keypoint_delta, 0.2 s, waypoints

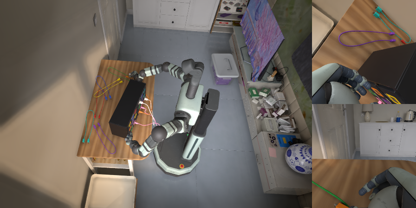R -169 1606 1398, -70 66 27, 36 0 93, 13, tips 13 22 104, 12 58 105, 6 37 62, -8 34 56. L -117 1439 668, -3 19 98, 49 -86 18, 24, tips 12 -21 104, 18 -58 106, 3 -57 105, -10 -58 102. Base. Camera 1658, 5 83 55, 100 -5 0

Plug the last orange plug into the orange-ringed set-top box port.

R497502500499500498503500506t500500500i500500500m500500500r500501500 L500500500498504499502496501t500500500i500500500m500500500r500500500 B500500500
